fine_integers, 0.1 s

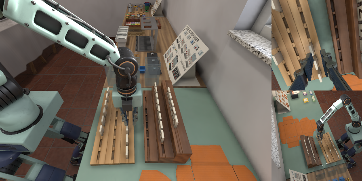R 476 12 115, 1 0 -100, 100 5 1, 22. Base. Camera 518 -292 580, -3 72 -69, 100 3 -2
47572,1202,11528,21541,22746,39,2182,0,0,0

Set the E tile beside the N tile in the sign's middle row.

46115,1755,9638,21471,22887,-11,2182,-18,24,0
